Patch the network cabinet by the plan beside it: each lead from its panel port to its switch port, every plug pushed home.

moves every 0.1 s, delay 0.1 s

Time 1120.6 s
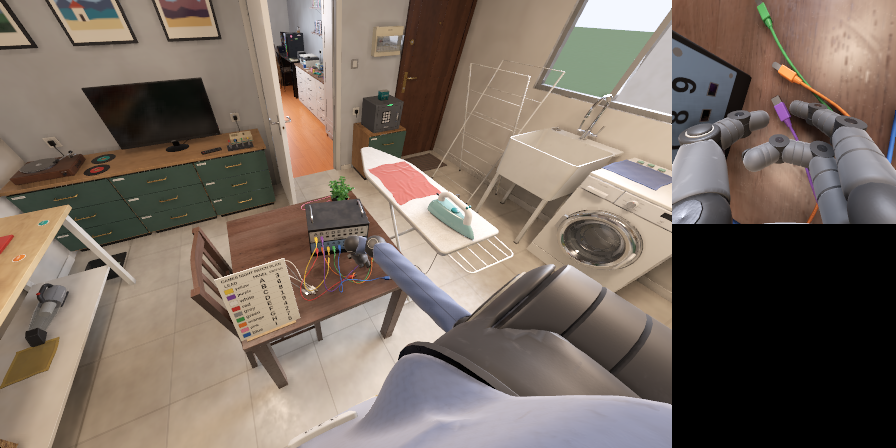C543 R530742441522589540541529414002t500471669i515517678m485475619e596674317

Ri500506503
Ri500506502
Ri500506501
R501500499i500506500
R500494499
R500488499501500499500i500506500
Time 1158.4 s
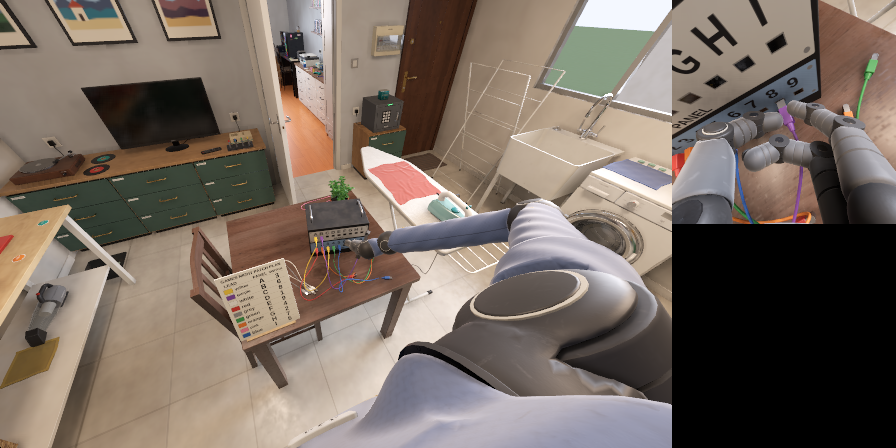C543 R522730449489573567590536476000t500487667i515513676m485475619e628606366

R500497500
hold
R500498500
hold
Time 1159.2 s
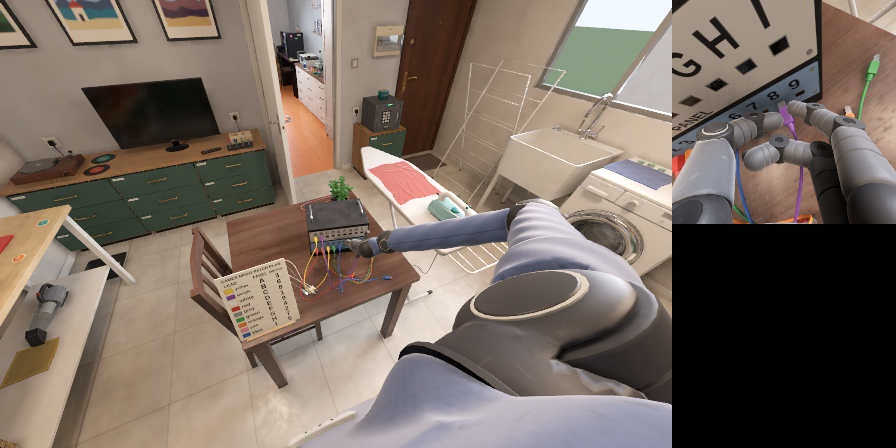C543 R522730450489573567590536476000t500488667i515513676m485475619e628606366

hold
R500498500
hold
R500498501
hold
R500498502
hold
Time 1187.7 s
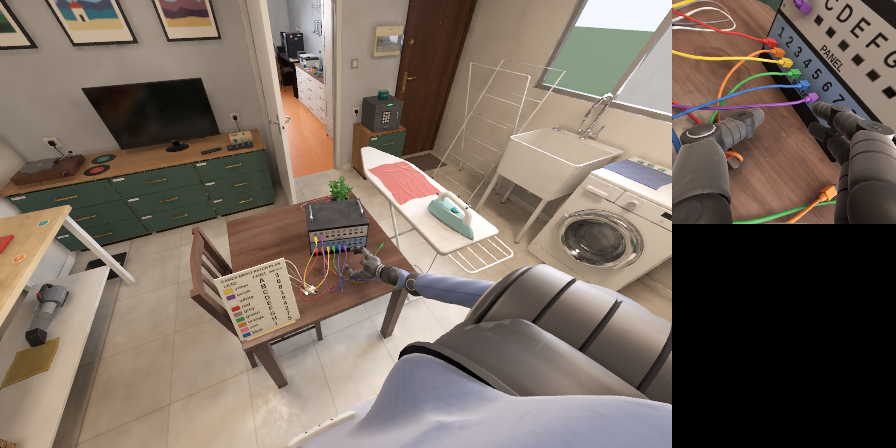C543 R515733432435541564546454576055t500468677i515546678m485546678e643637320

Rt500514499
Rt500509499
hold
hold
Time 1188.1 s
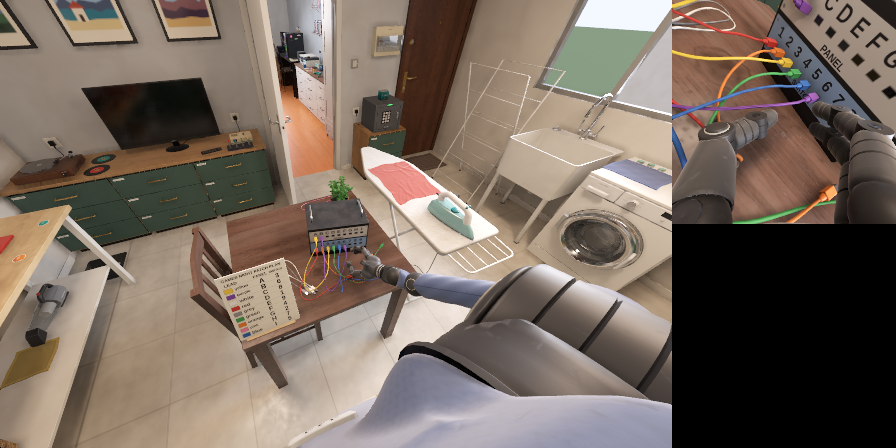C543 R515733432435541564546454576042t500482676i515546678m485546678e643637320

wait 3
R494497501
R488497502
R485497503
R486498502
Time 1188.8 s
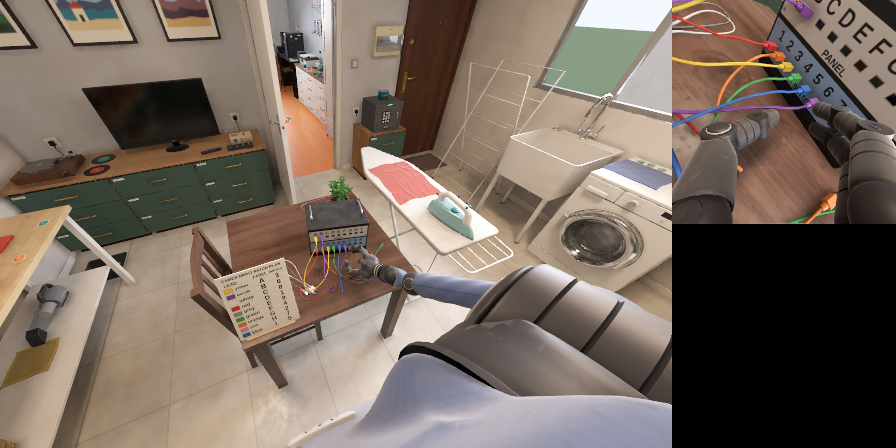C543 R511733433435541564546454576041t500482676i515546678m485546678e641639321

R487500500
R489503498
R490506497
R491506497
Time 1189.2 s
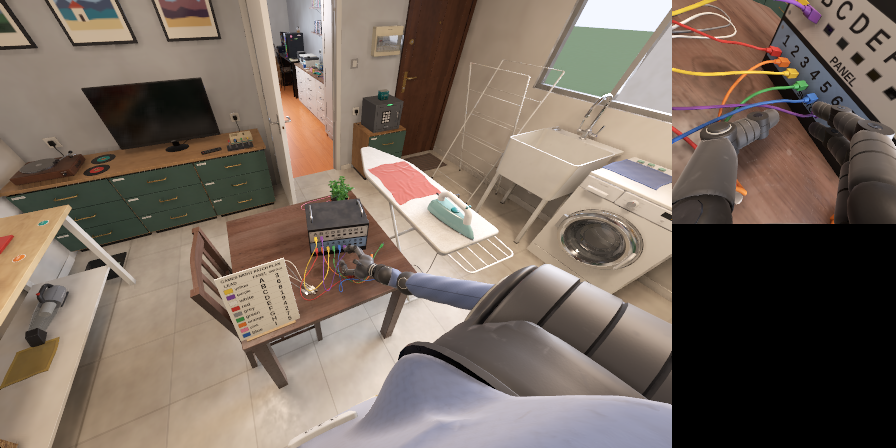C543 R506734433435541564546454576041t500482676i515546678m485546678e638643321

R494503500
R497499503
R499498504
R499498504
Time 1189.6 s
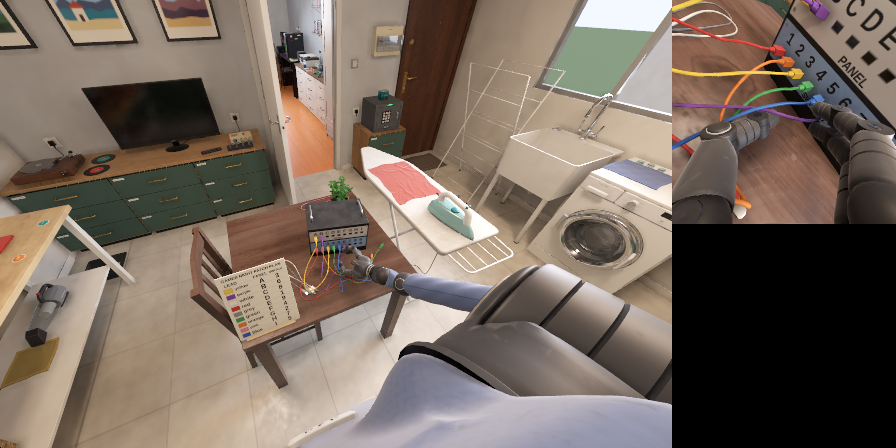C543 R505736435435541564546454576041t500482676i515546678m485546678e636645321

R500498503
R500498503
R500498503i500502501
R500498504i500505501m500502500
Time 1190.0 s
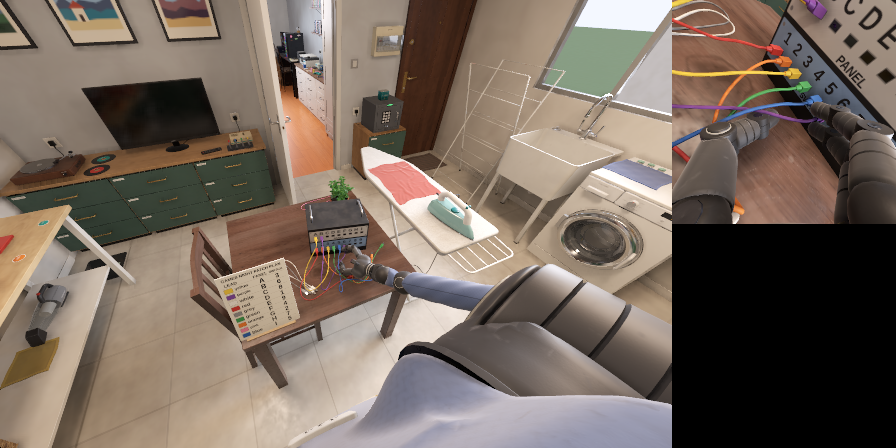C543 R505735436435541564546454576039t500482676i515544677m485545678e635645322

R500498505i500508502m500505501
R500498505i500511502m500508501
R500498506i500514501m500511501e498498506
R500499507i500517501m500513501e497497507
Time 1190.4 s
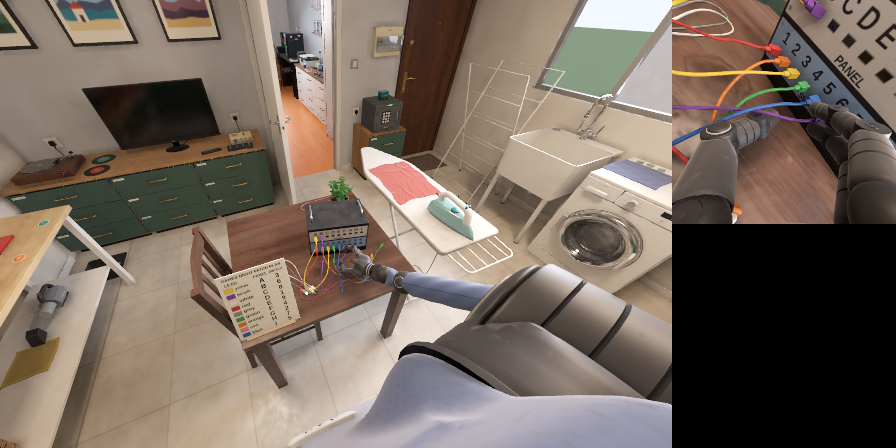C543 R505736437436541565546454576038t500482676i515542678m485544678e635645323

R500498508e498498506
R500497509e498498506
R500495509
hold
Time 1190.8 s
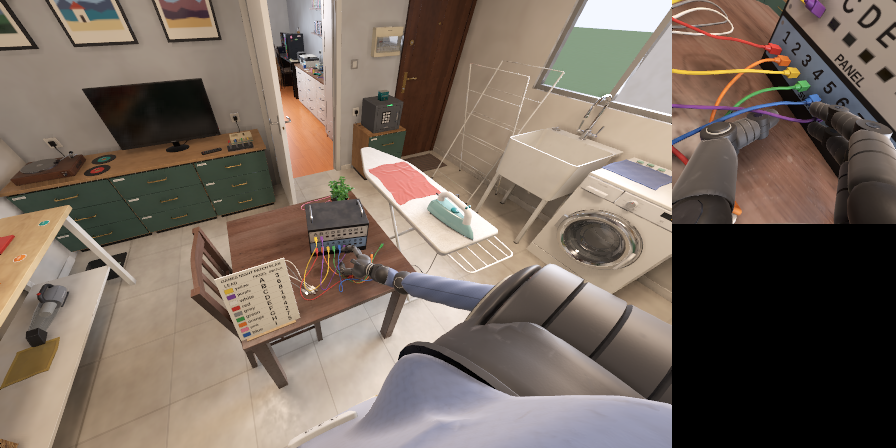C543 R505736438436541565546454575041t500482676i515544678m485548679e635645323

R498496506i500504500m500498499
R497496506i500506500m500497498
R496497506i500509500m500496498
R496499504i500513501
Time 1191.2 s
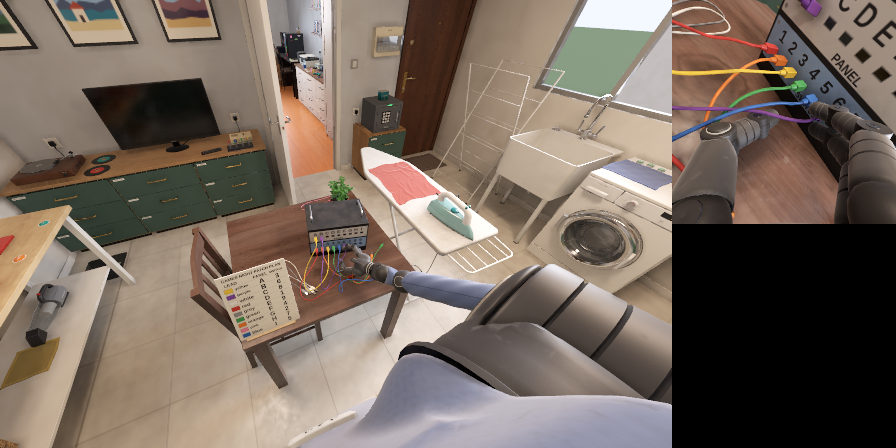C543 R505736438436541565547454575038t500482676i515541677m485545677e634645323

Ri500515501m500500501
R499499504m500502502
Ri500515501
R500498505i500514501m500504501
R499497505m500506501
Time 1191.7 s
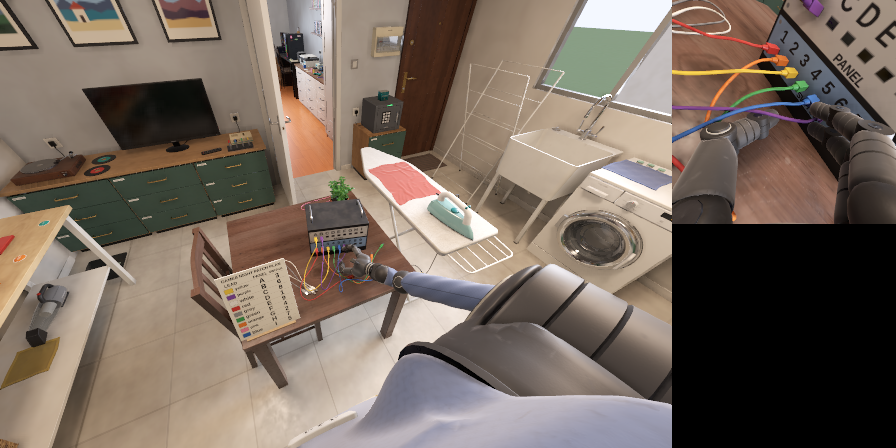C543 R505736438436541565547453575039t500482676i515543676m485545678e634645323

Rm500507500
Ri500513501m500509500
Ri500512501m500510500
Ri500511502m500511500
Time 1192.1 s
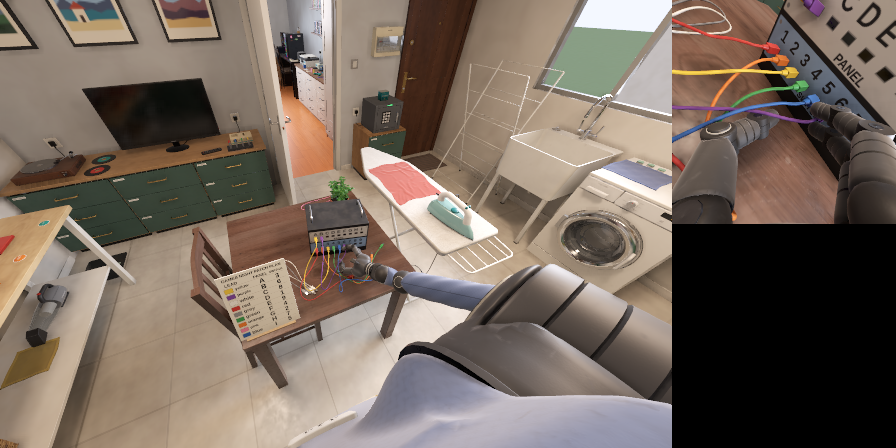C543 R505736438436541565547454575040t500482676i515544676m485546678e634645323

hold
R499496504
R499496498
R501495492
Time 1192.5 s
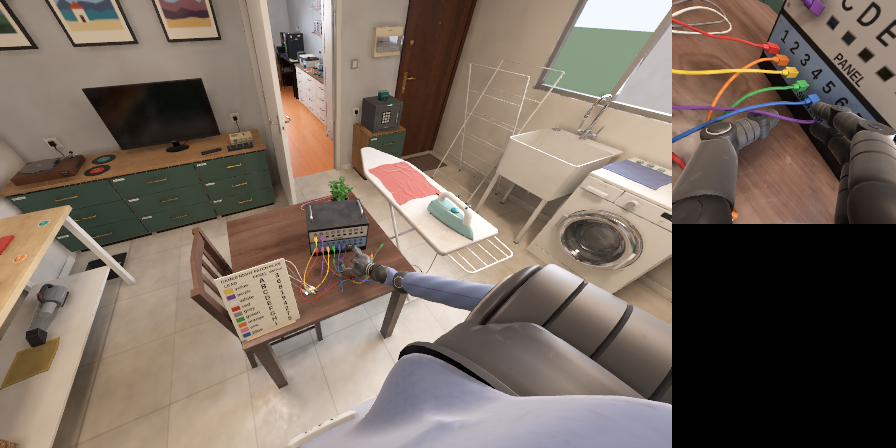C543 R505736437436541565547454576044t500482676i515546677m485550678e635645323

R509490491i500500501m500495500
R517486492i500495500m500487499
R521490491i500494500m500488500
R521498491m500497500
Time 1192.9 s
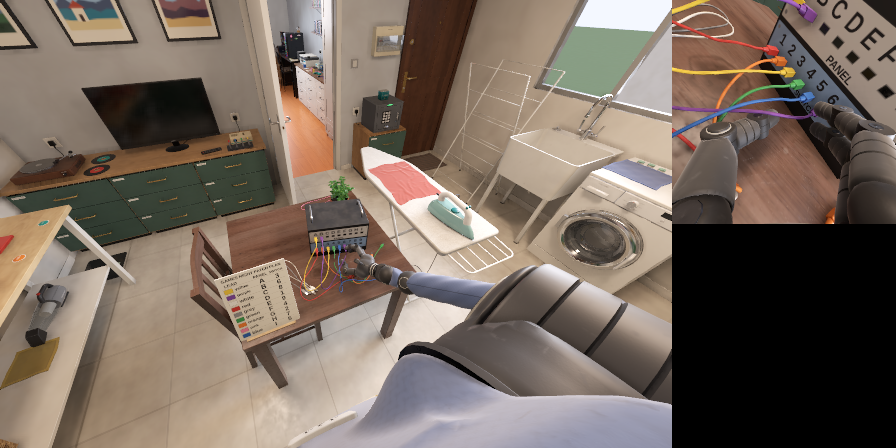C543 R511733433436542564546454576040t500482676i515547678m485543678e641639321

R513501493m500503500
R506500497
R501499499
hold
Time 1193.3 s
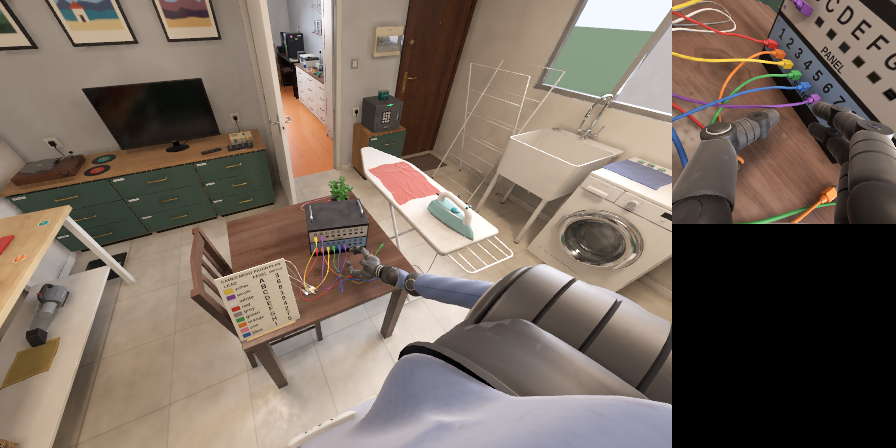C543 R515733432435542564546454576041t500482676i515546678m485546678e643638320

hold
hold
R501493497e504494504
R503486496500499500500
R507474494501498499500
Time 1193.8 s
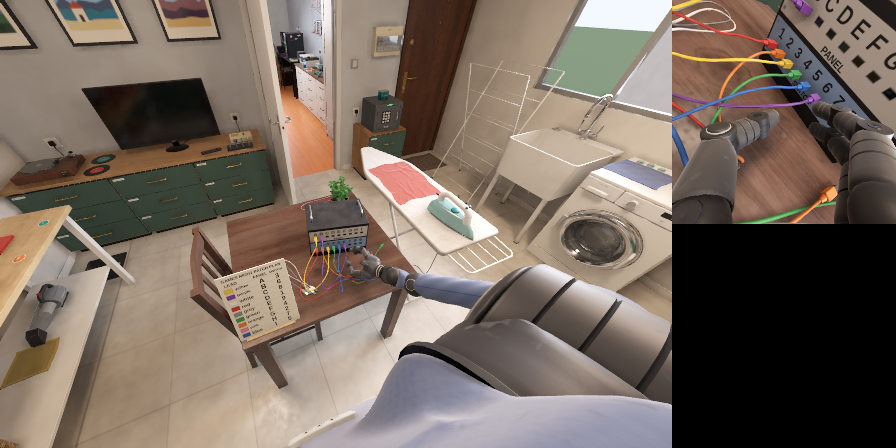C543 R515732432435541564546454576041t500482676i515546678m485546678e645635321

R508464494501496497500
R500456497502490491500
R489452504503483486500
R481455510504480484500
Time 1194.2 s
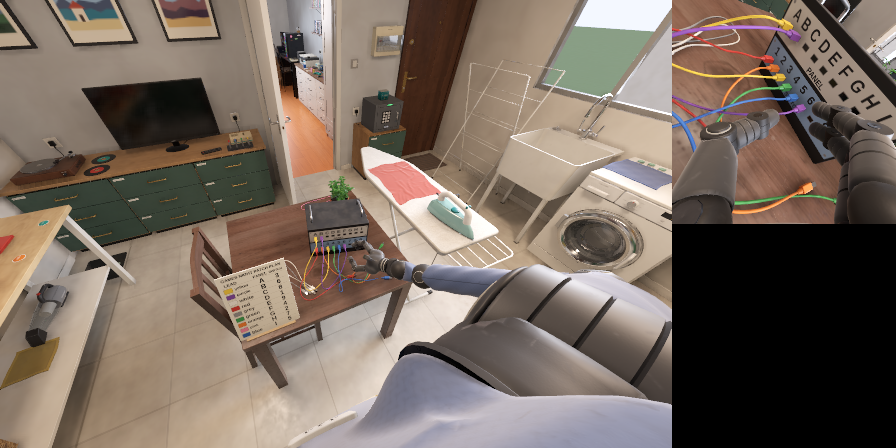C543 R516717430433546558534449579041t500482676i515546678m485546678e652617330

R477460512504480484500
R477463511503481485500
R479465511502483486500
R480467510502484486500
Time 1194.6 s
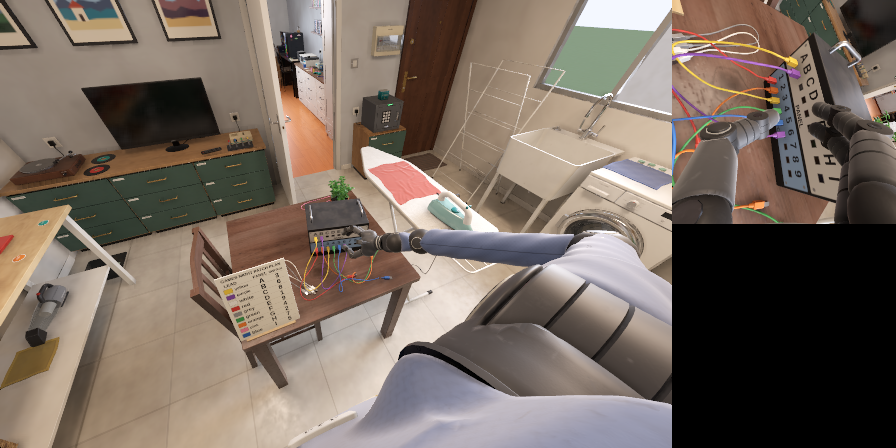C543 R507701434431558543500440580041t500482676i515546678m485546678e650605343

R481469509502484487500
R482471509502485488500
R482472509502486489500
R481472508502486488500
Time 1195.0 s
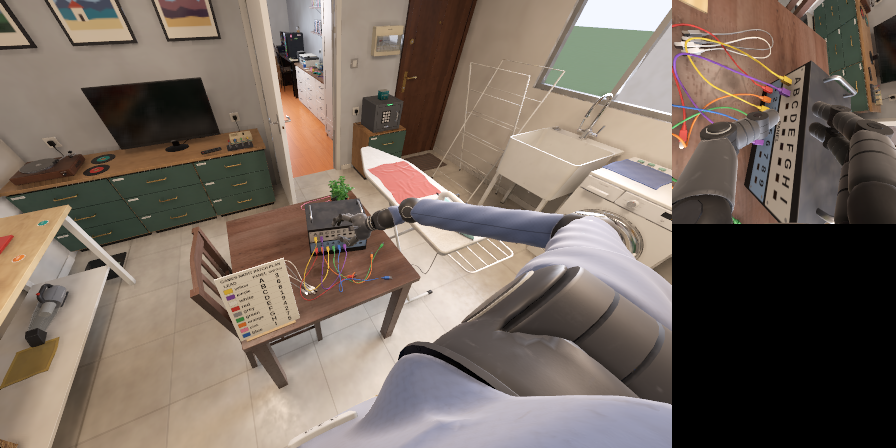C543 R500690438434568531472440575041t500482676i515546678m485546678e643603353

R482472507502486488500
R482472508502487489500
R483472507502487489500
R484469505502486488500
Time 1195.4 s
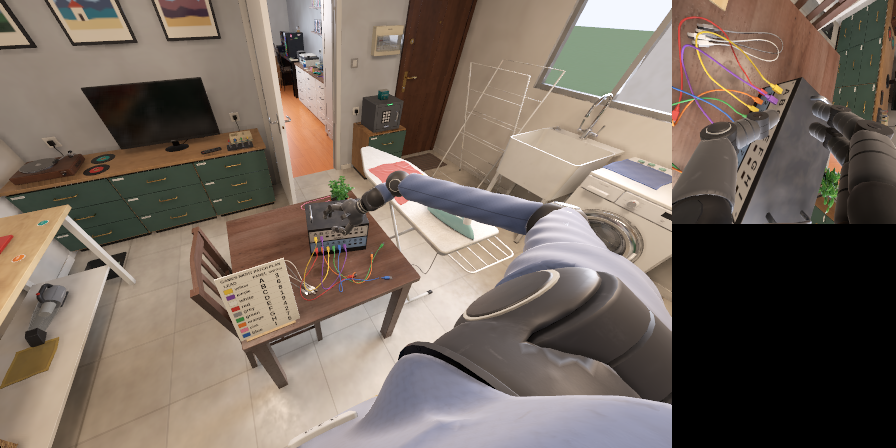C543 R493679442440577522449443565041t500482676i515546678m485546678e632604363

R487467505502486487500
R488466504502486487500
R490463503503485487500
R493461501503484486500
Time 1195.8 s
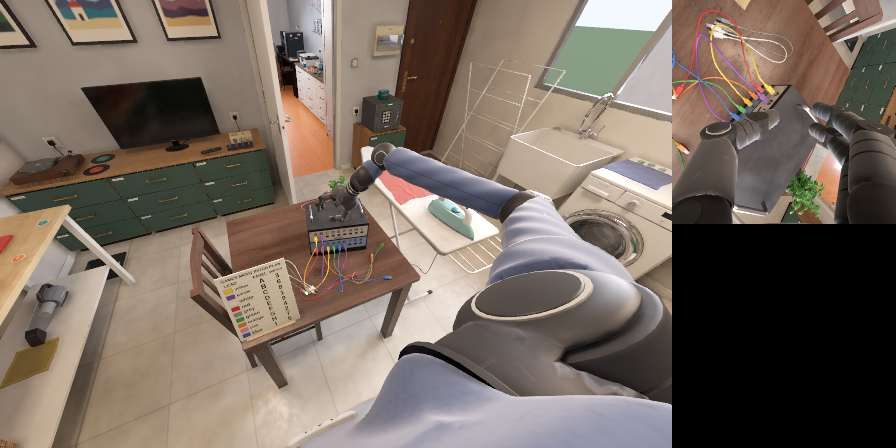C543 R488666444451586514428451550041t500482676i515546678m485546678e619601375

R495465500502486488500
R497473499501490490500
R498480498501492492500e481482517
R498482499501493493500e488472516
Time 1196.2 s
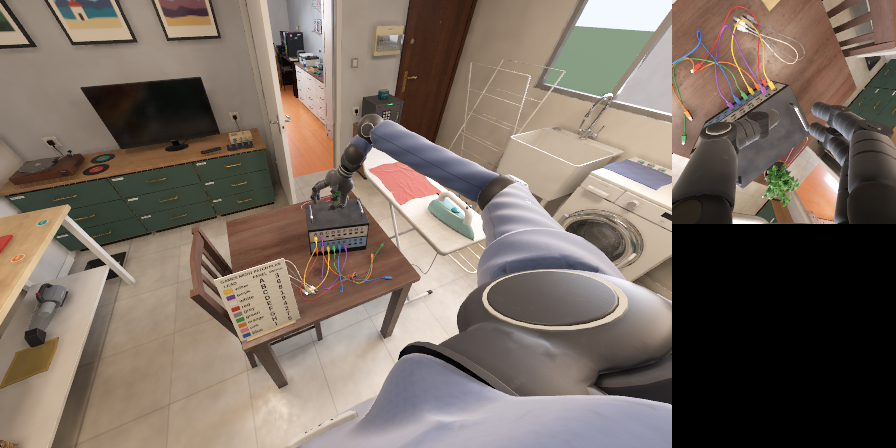C543 R488654444462592509414461534041t500482676i515546678m485546678e609595383

R498481499501493494500e492465515
R498483498501493495500e493466513
R499484498501494495500e494472510
Re495484506
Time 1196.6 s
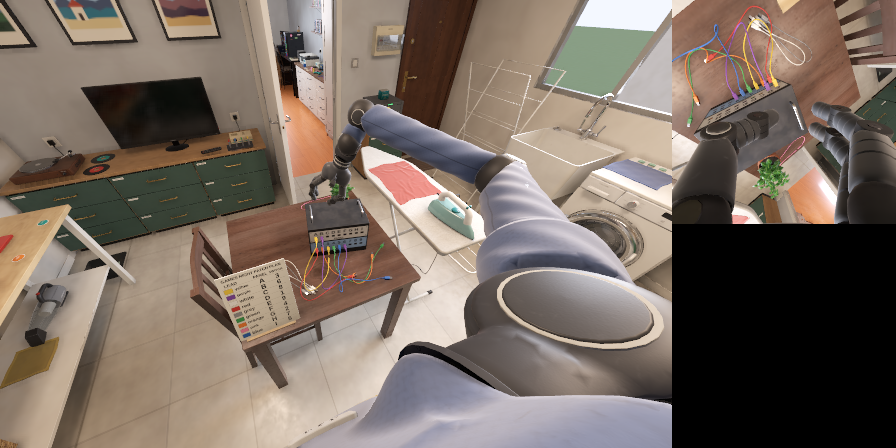C543 R487648444469595508408468524041t500482676i515546678m485546678e607581388

R499496498
hold
hold
Rt500488500i500488499m500488500
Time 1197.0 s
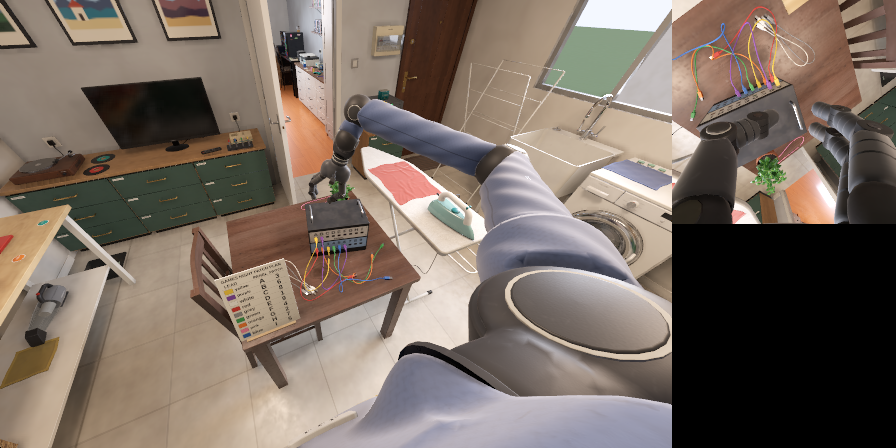C543 R487647444471595507407470523041t500482676i515546678m485546678e606580389

Rt500481502i500489501m500492503
Rt500476504i500489502m500481497
Rt500475502i500490501m500481496
Rt500475500i500488500m500481495
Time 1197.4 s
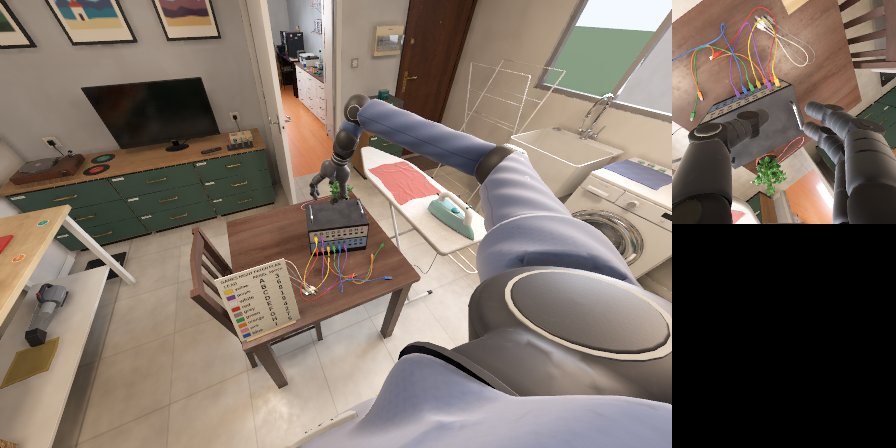C543 R487647444471595507407470523050t500461679i515535680m485532678e606580389

R500498499t500475499i500487499m500482494
Rt500477498i500487499m500483493
Rt500483498m500483492
Rt500486498m500484491
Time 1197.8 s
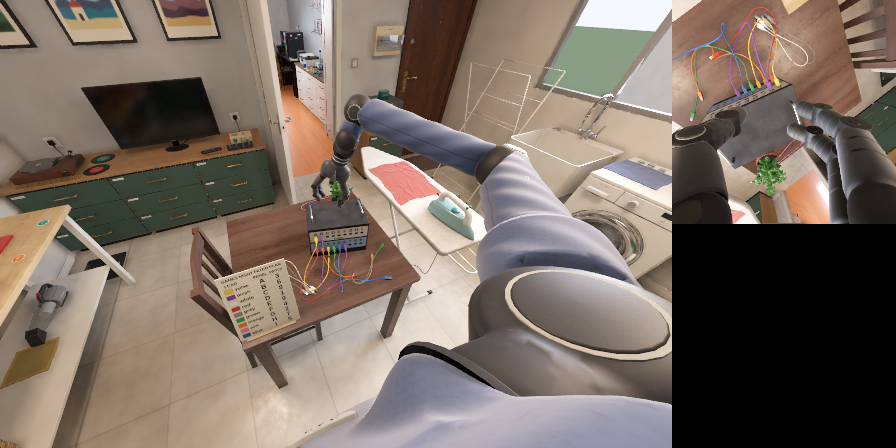C543 R487647444471595507407470523061t500432678i515520679m485510670e606580389

Rt500490499m500485491
Rt500492500m500485490
Rt500494499m500486489
Rm500487489
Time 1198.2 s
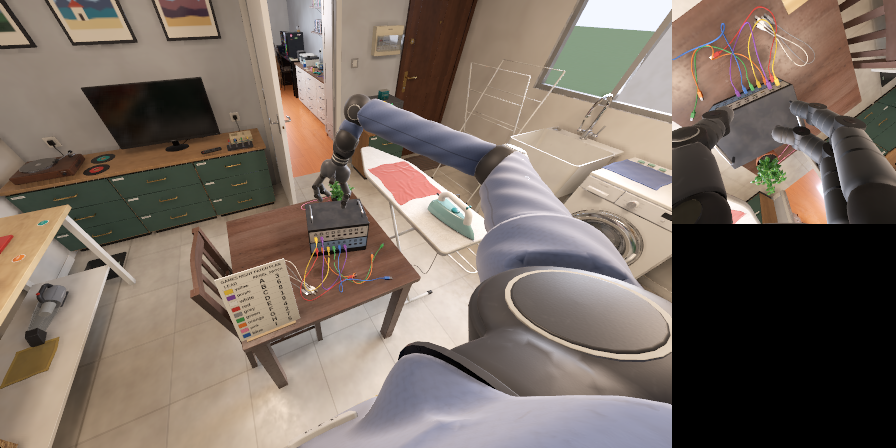C543 R487647444471595507407470523063t500419677i515517678m485492659e606580389

Rm500488488 B501497506
Rt500499500m500489488 B503491516
Rm500492489 B506484527
Rm500495491 B509478537
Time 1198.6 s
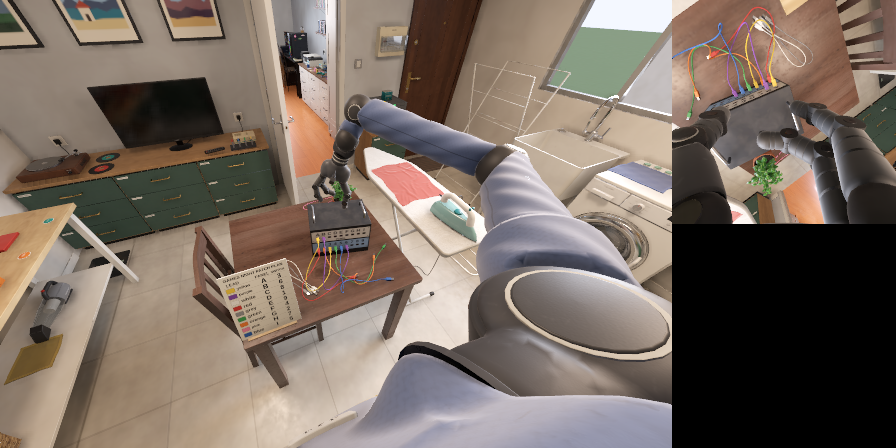C543 R487647445470595507408470523058t500416676i515517678m485477644e605580392

Rt500501500m500498493 B511473546
Rt500502500m500499493 B513468555
Rt500504500m500499494 B515464563
Rm500500494 B516461568
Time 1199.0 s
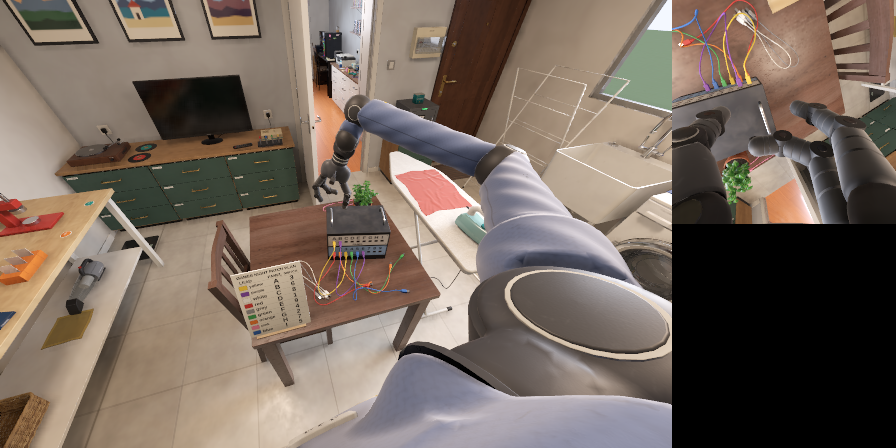C543 R487647445470595507408469523055t500418676i515517678m485474635e603580393

Rm500500494 B517459572
Rm500500494 B518458573
Rm500500494 B518458572
Rm500501494 B517459570
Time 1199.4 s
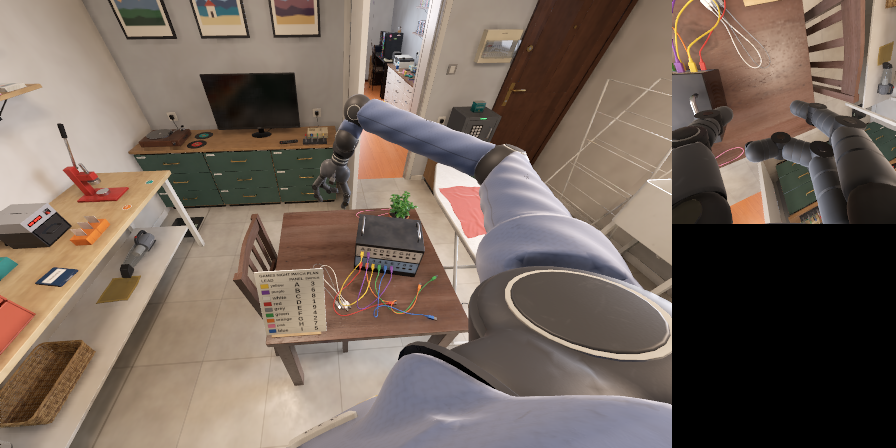C543 R487647445470595507407470523052t500420676i515517678m485474627e602580394

Rt500501500m500501494 B516462566
Rt500502500m500501495 B514466561
Rt500503500 B512470553
B510475544
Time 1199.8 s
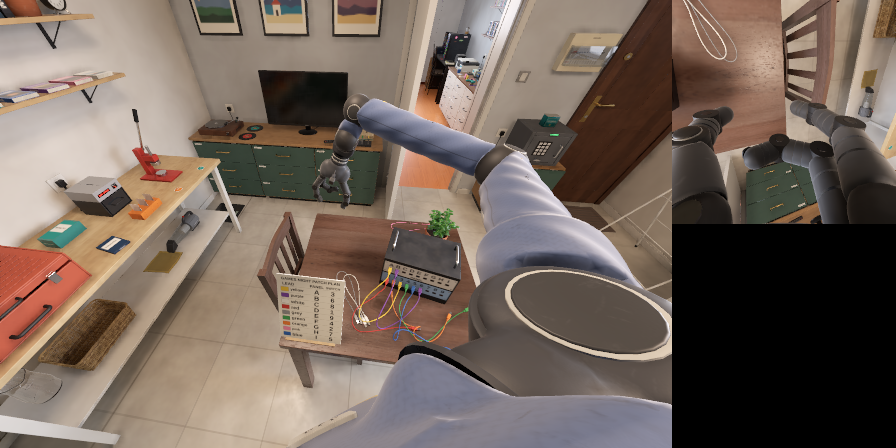C544 R487647444471595507407470523052t500421676i515517678m485474620e603580391

B508480534
B506486523
Rt500501500 B503493512
Rt500500499
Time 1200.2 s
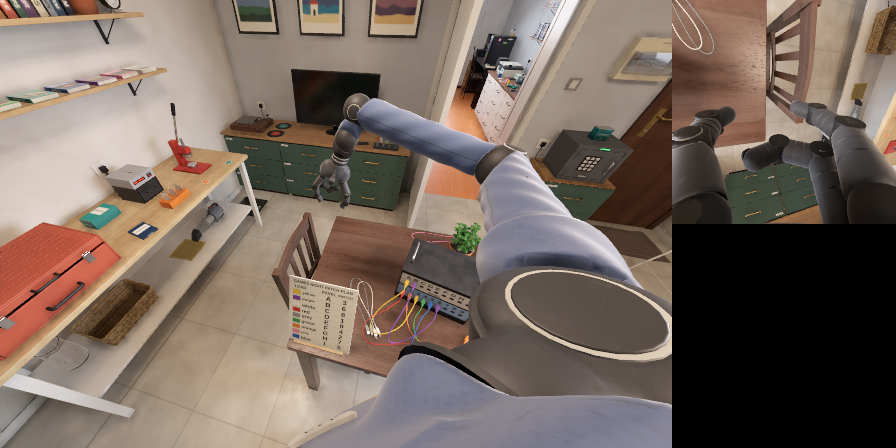C544 R487647444471595507407470523050t500423677i515517678m485475619e605580388

Rt500499500
Rt500501500
hold
R500500500
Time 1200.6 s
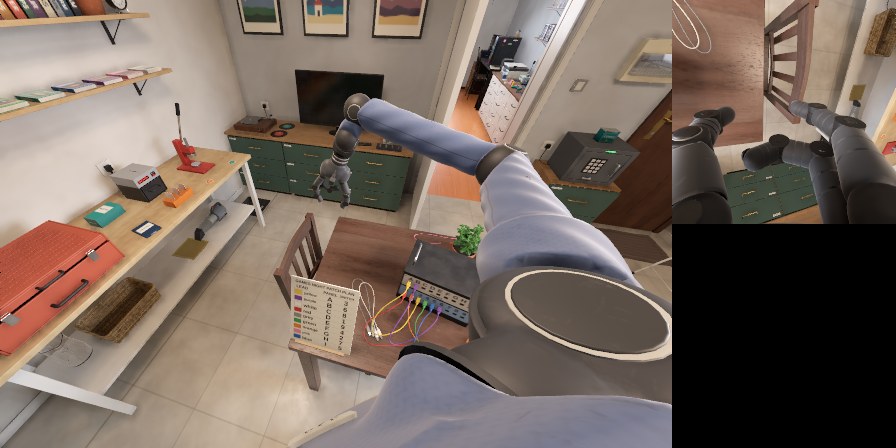C543 R487647444471595507407470523049t500424676i515517678m485475619e606580389

hold
Rt500501500
Rt500499500
hold
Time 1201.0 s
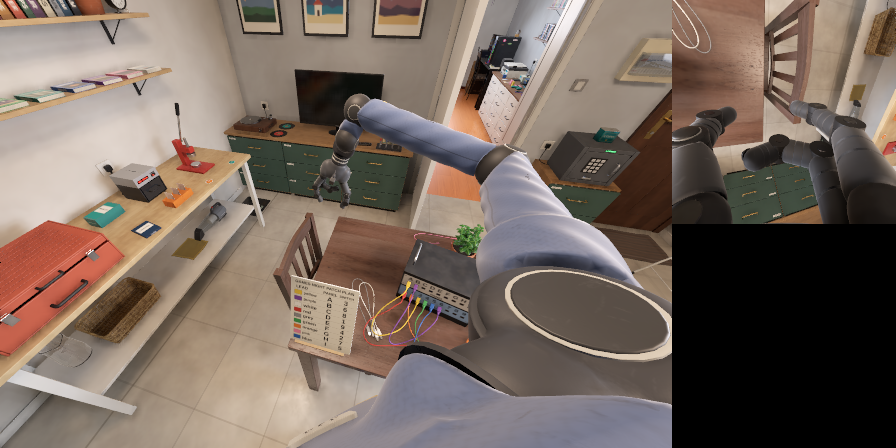C544 R487647444471595507408470523048t500425676i515517678m485475619e606580389

Rt500499500
R501499499t500501500
R506500502e507492498
R514503506e512484497
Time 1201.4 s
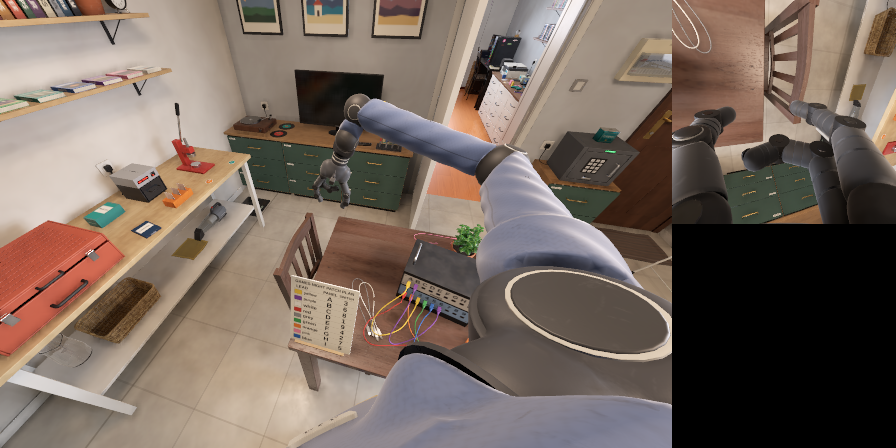C543 R488647445471595507407470523049t500425676i515517678m485475619e607579389

R526505511e519477494
R537509516t500498500e525475490
R546511521t500498500e526485487
R551513522t500499500e525496485
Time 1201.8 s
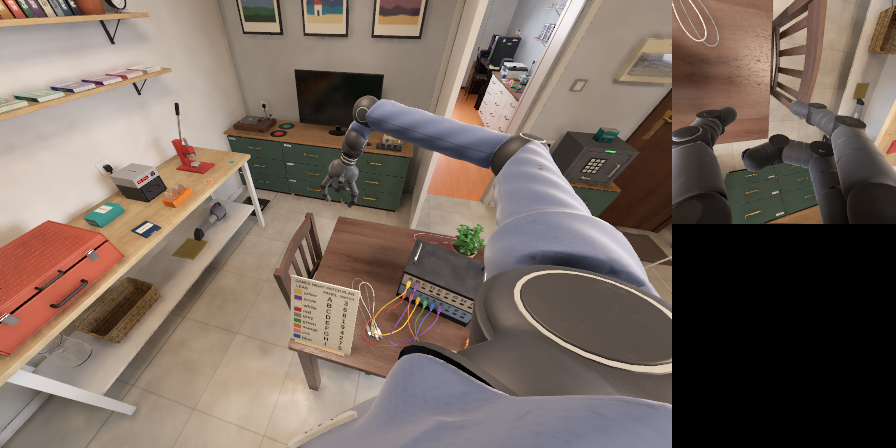C543 R500651451471595507407470523049t500424676i515517678m485475619e617570385

R552514523t500501500e522499486
R551514524
R551514524500501500500
R552514524t500501500
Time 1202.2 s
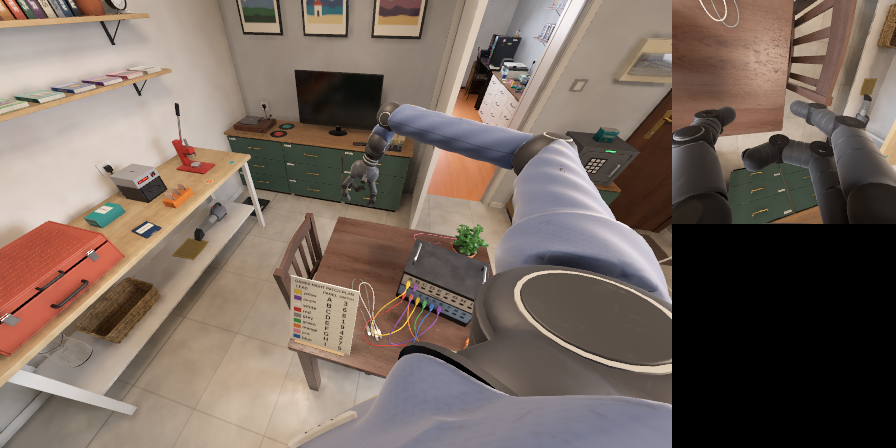C543 R522658462470595507408470523049t500424677i515517678m485475619e625569379

R552514524t500499500
R552514523
R551513523
R552514523501501499500t500501500e502499499
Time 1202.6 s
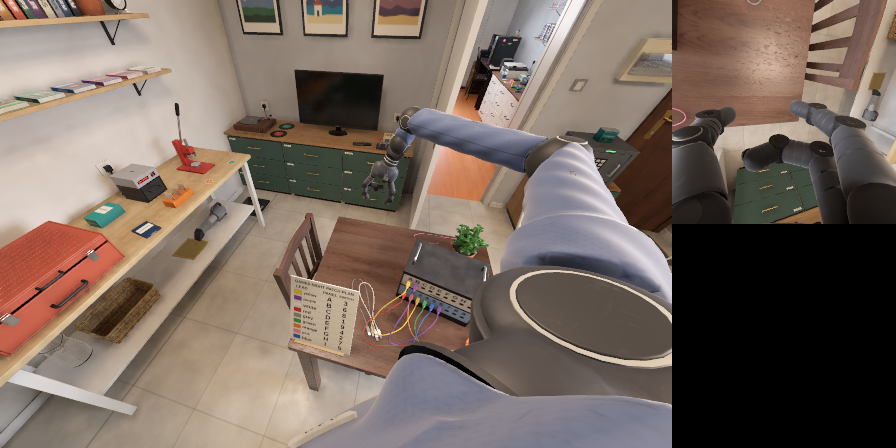C543 R544664473470595507408469523049t500424676i515517678m485475619e629570376

R551514523
R550515523
R549520521
R547525518t500499500
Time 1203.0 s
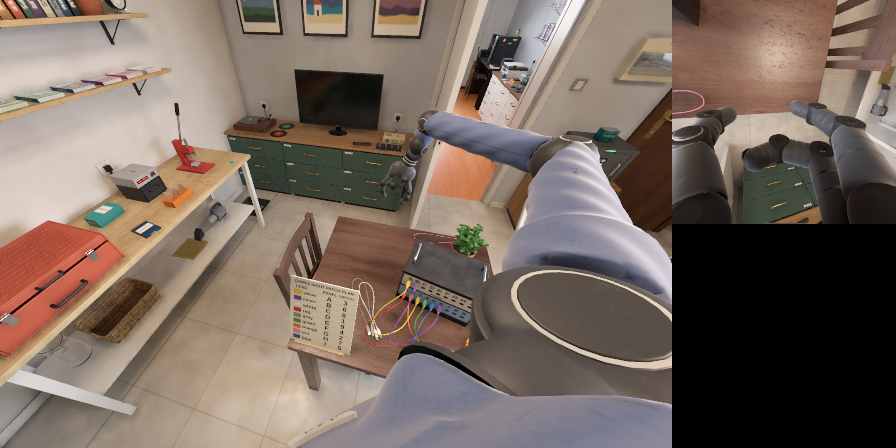C543 R565671483470595507408469524048t500425677i515517678m485475619e628570376

R544531515501501500500
R540538511
R533545506501501499500t500501500
R527550501
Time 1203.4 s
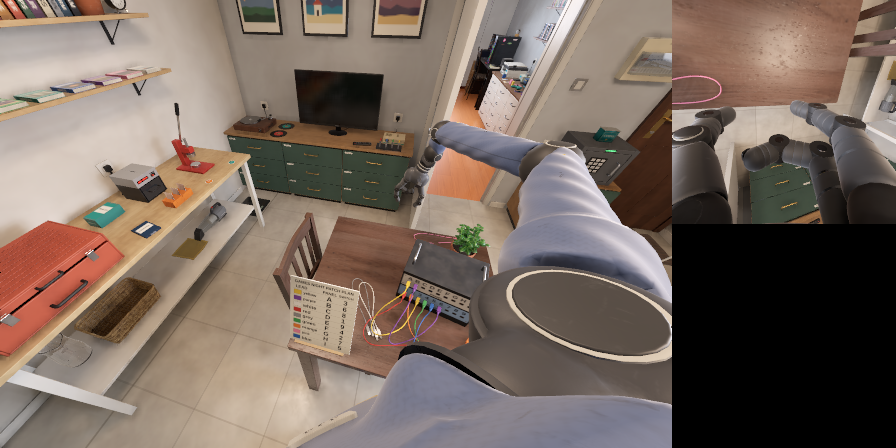C543 R584686490470595507408469524049t500424677i515517678m485475619e624576379

R522553497t500500499
R518553495t500501499
R515551494t500499500
R512546493
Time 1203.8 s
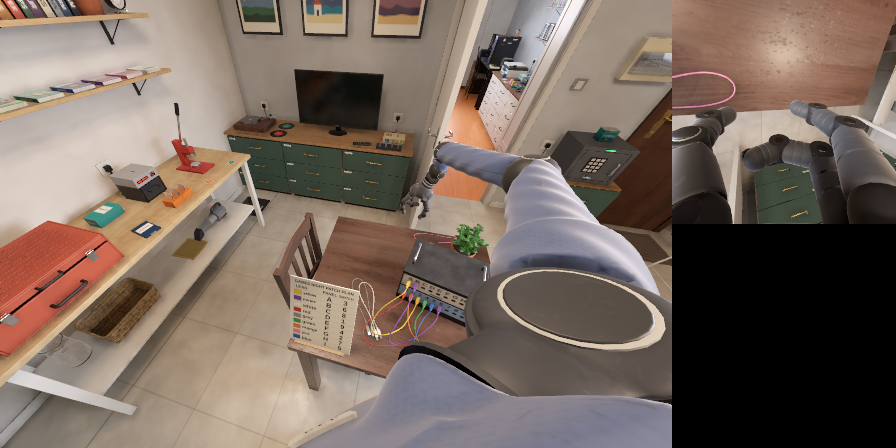C543 R593709490470595507408469524048t500425676i515517678m485475619e617586380

R509537493
R507528494t500501500
R504516495
R502508496
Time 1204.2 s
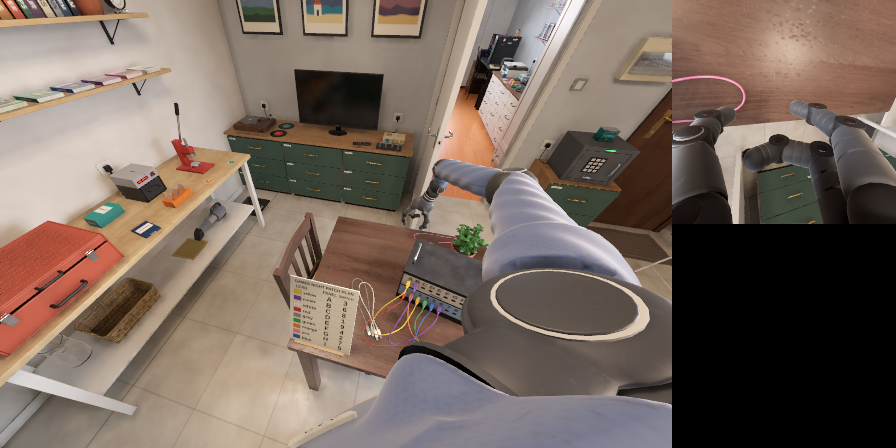C544 R598724489470595507408469524049t500424676i515517678m485475619e613594381

R500502497
R499501497t500499500
hold
hold
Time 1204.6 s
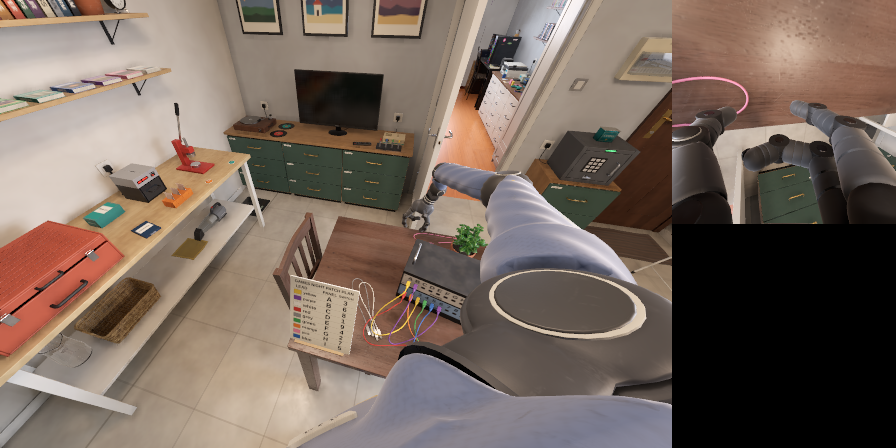C543 R598726489471595508408470524049t500424676i515517678m485475619e612595381

Rt500501500
hold
hold
hold
Rt500498500
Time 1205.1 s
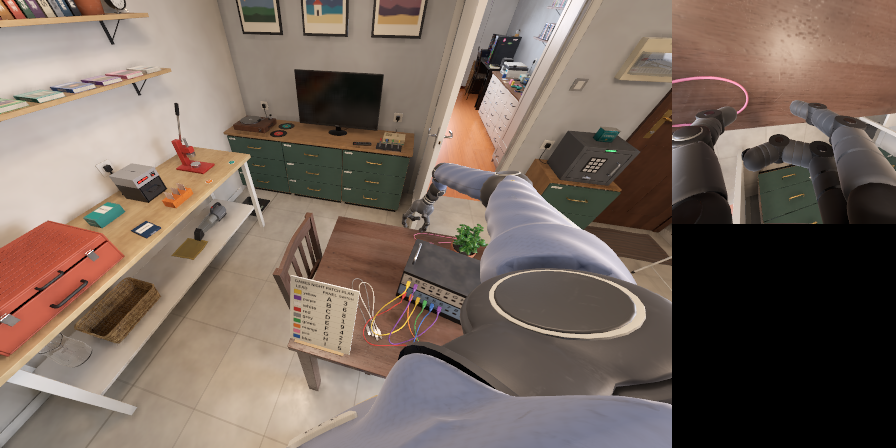C543 R598726489471595508408470524048t500425676i515517678m485475619e612595381

R499498495e489502507
Rt500499500
Rt500501500
hold
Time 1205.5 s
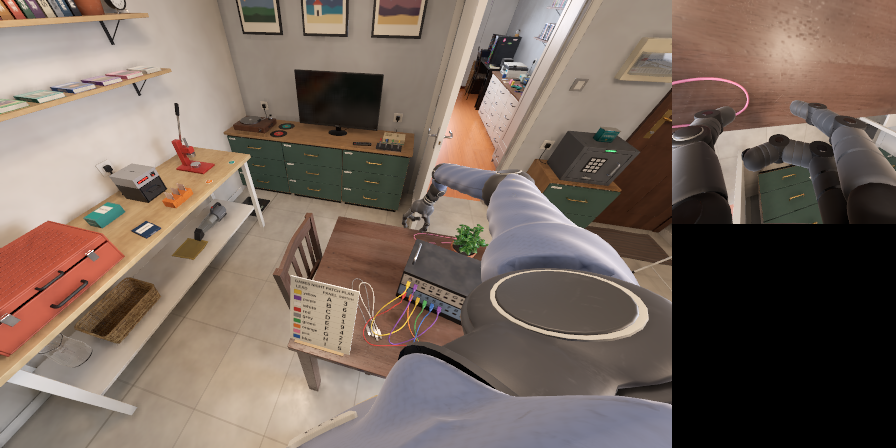C543 R598726488471595508408470525049t500424676i515517678m485475619e613593381

hold
R499507497t500501500
R499515497t500499500
R498515497
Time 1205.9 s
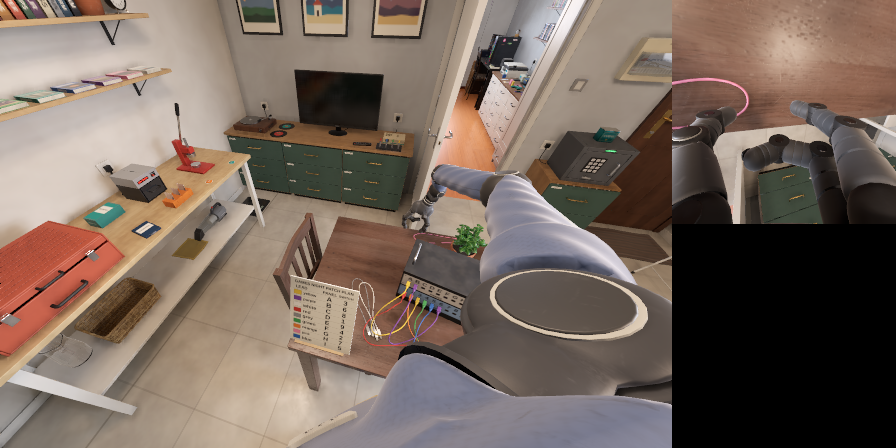C543 R598730488470595508408469524048t500425676i515517678m485475619e609596382

R499509497
R499506496t500501500
R501505496
R500506495
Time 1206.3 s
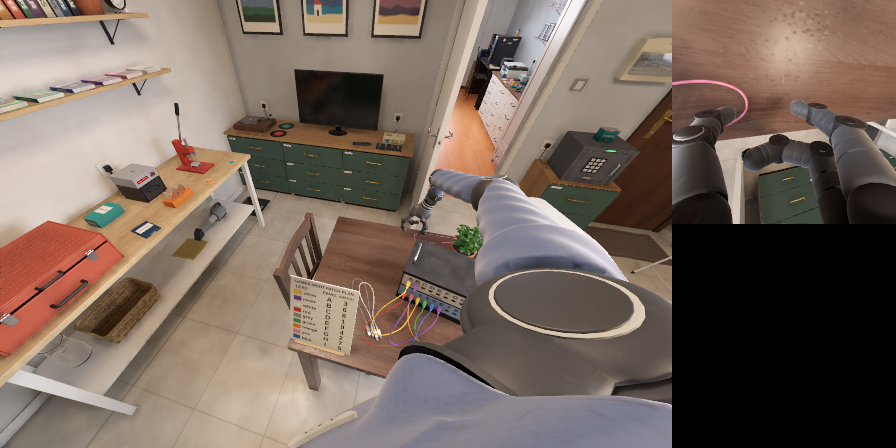C544 R598734488471595508408469524049t500424677i515517678m485475619e606599383

R499506496
R498503496t500499500
hold
Rt500500499
